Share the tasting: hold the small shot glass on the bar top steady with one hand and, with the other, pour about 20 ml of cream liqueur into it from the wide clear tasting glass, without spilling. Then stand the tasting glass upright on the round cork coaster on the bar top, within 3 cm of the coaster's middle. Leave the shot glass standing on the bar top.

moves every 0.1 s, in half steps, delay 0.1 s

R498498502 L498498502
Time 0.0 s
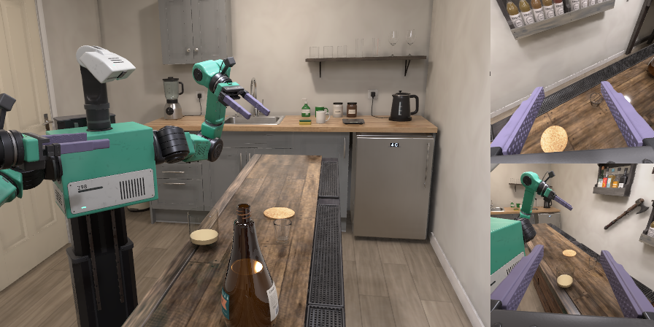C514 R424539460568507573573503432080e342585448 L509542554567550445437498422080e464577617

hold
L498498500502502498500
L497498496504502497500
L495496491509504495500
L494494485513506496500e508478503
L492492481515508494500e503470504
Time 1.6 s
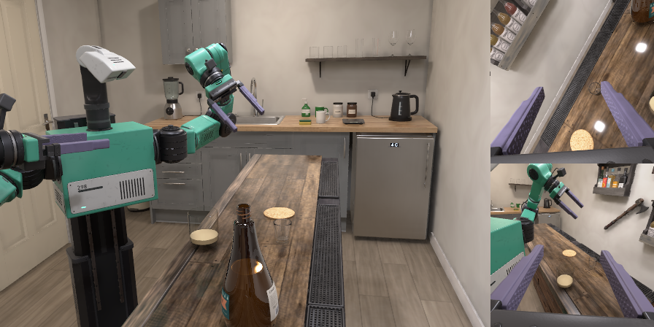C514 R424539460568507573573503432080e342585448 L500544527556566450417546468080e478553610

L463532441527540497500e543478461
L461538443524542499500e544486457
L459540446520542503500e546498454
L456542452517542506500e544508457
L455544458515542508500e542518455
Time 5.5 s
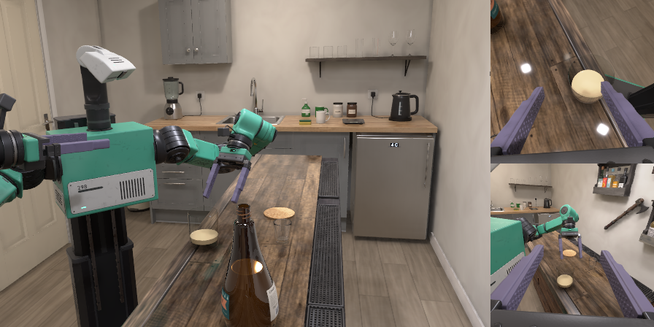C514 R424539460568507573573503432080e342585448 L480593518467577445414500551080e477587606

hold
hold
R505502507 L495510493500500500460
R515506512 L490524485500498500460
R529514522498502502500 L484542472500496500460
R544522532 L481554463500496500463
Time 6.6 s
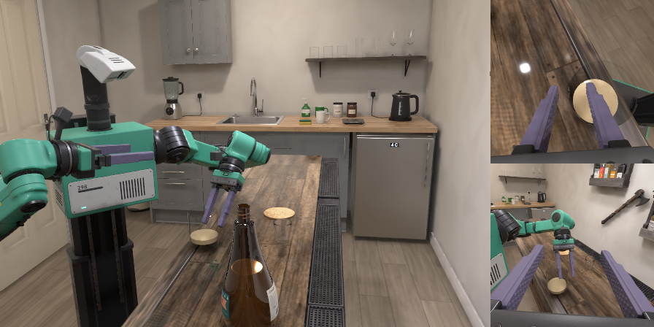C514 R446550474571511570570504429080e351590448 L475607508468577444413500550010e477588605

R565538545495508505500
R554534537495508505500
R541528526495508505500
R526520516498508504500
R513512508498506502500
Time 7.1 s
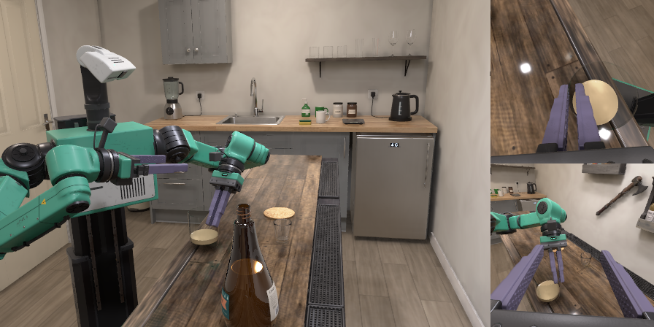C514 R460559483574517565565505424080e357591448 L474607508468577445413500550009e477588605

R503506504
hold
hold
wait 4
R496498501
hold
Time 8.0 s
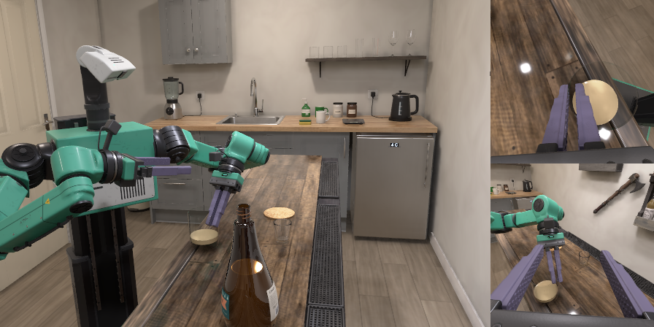C514 R460560483575518564564504423080e357591448 L474607508468577445413500550009e477588605

R498498500
hold
L500500500
L500496500
R500500502500500502500 L502488500
R507502507500502502500 L508470499499502494500
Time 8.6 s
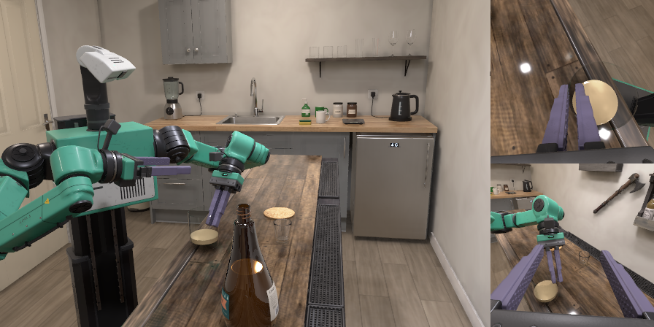C514 R461560483575518564564505423080e357591448 L475607507468577444413500550009e477588605

R516508514498502502500 L516452498498504486500
R531518524498504502500 L535438496497508477500
R548528534498506504500 L553430493496512471500
R565536543495510505500 L572432489494512469500
R576544548493512507500 L584440489494510469500
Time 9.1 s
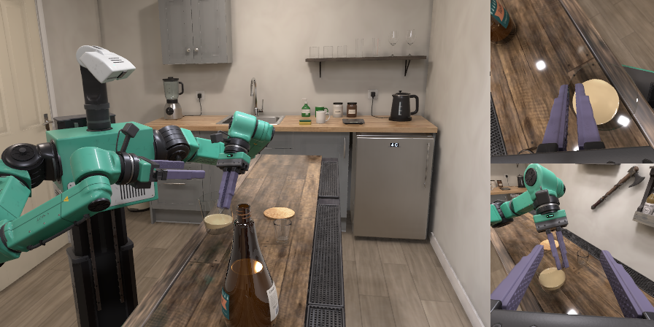C514 R472566490577522560560505420080e365591448 L487592506481581444420520556009e488581599

R580548553493512509500 L590448490494510471500
R578550552493512509500 L594456490494510471500
R576552548493514509500 L596466488492510471500
R577554546493516509500 L598474489492510471500
R575556544491516511500 L600484489492510471500
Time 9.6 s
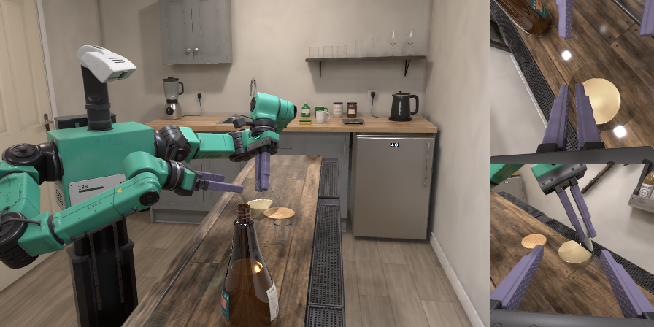C514 R494580503581533549550505414080e383587451 L513581502496580440434543562009e494572595

R573560542491516511500 L602490489492510471500
R568564537490518513500 L594500492490512468500
R562566532490520513500 L581506494490512468500
R547560524491518511500 L557510499489510472500
R534550517491516511500 L530510502491508477500
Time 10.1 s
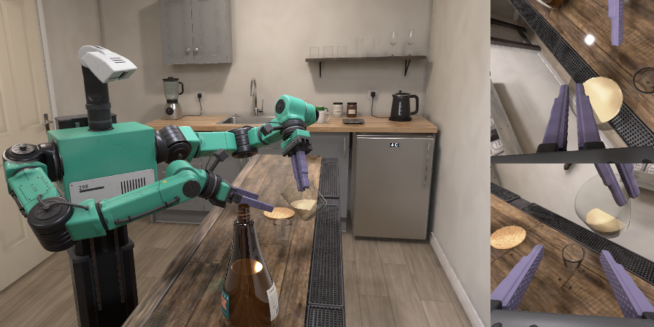C514 R512597513583545534537502407080e400582459 L537582500510573433456564563009e495571594

R519536509493512507500 L510506501494504483500e491512511
R508520503496508503500 L498502502497502490500
R500508500498504502500 L494500501499502494500
hold
R496498499
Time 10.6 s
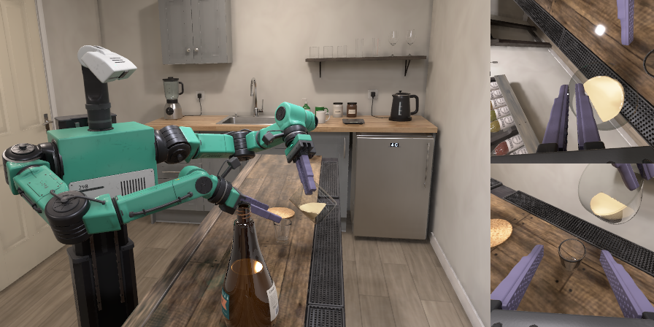C514 R516603514583550527531500405080e403581462 L538584500515570430463569562009e493573596

hold
hold
hold
L494494501
R494498501
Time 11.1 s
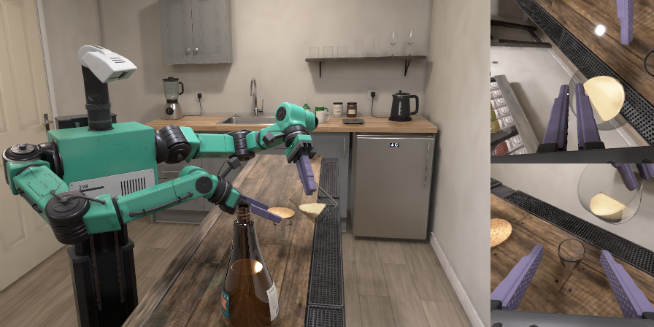C514 R516603514583550527531500405080e403581462 L538584500515570430463569562009e493573596

hold
hold
hold
hold
hold
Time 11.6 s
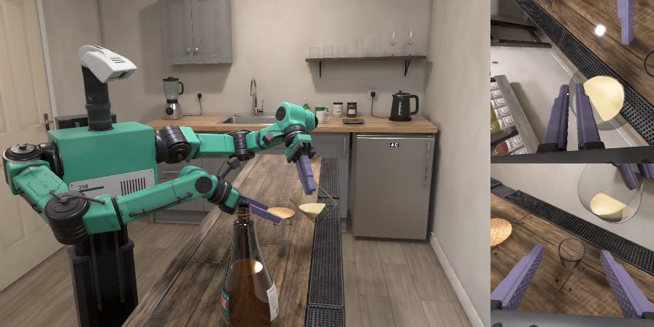C514 R516603514583550527531500405080e403581462 L538584500515570430463569562009e493573596

hold
R503508504
R513524506
R525544509 L492500503499500496500
R533556512500500500500 L487508506497500494500
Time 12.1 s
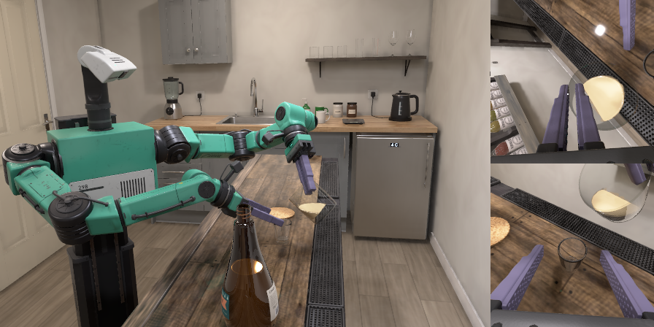C514 R519608515582550527531500405080e405583466 L538584500516570430464570562009e493574596

R531552512 L482522512495500489500
R521538509 L478532515494500485500
R509524505 L476528513494500487500
R504512502500500500460 L479520509497500492500
R500504502 L487512504499500494500
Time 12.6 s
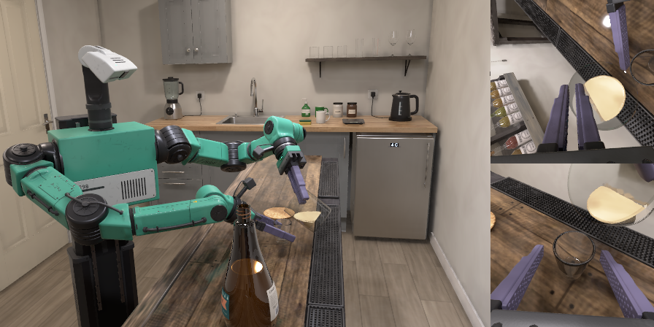C514 R525618517582550527531500405080e409586472 L534591503522564427470576558009e486584600

L494508503
hold
hold
R498498500500500498494
hold
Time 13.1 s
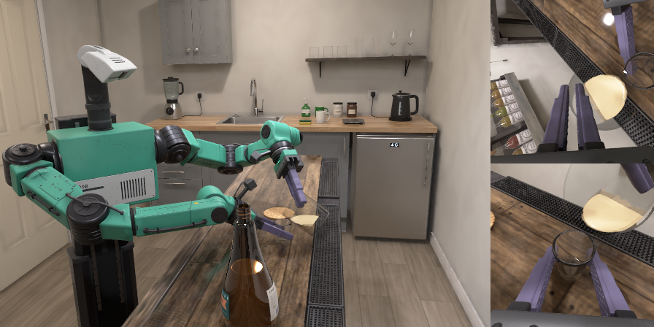C514 R525618517582550527531500405045e409587473 L533593503523564427472576558009e483586601

hold
hold
L496496499498500498500
R496498501
L496496501500500498500
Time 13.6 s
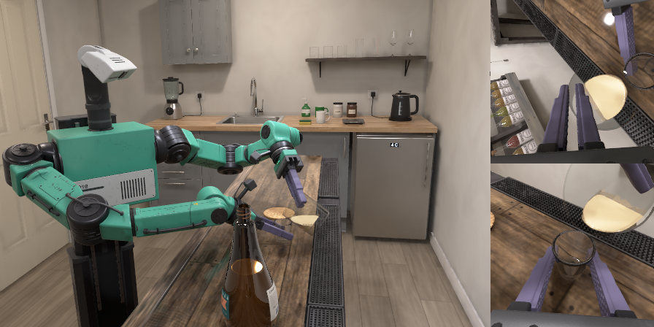C514 R525618517582550527531500405045e409587473 L533593503524563426472577557009e483586601

hold
hold
hold
hold
hold
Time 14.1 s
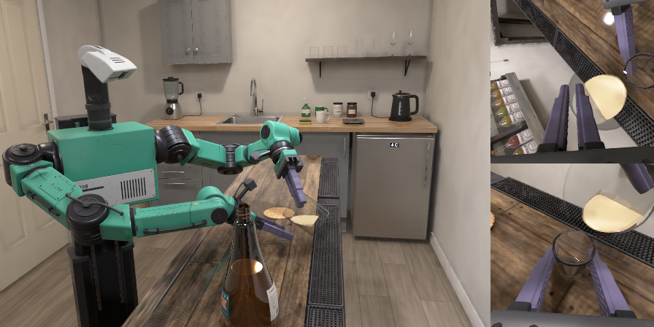C514 R525618517582550527531500405045e409587473 L533593503524564427472577558009e483586601

hold
hold
hold
L496496501497500494500
L494496503495500489500
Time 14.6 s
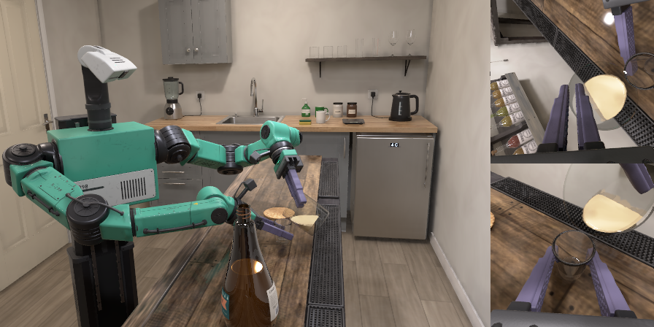C514 R525618517582550527531500405045e409587473 L533593503525563426473578557009e483587601

L489498505494500485500
L489498505492500483500
L489498505490500481500
L487496504492500481500
L487496504494500485500e472514511
